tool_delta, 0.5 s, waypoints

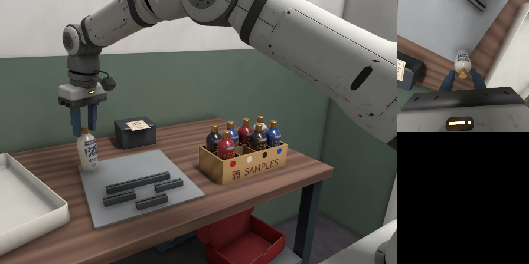R -301 233 686, -15 99 8, -44 0 -90, 40. Base. Camera 363, 0 33 94, 100 0 0

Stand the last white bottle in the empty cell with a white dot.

R500500500500500500460 B500500500
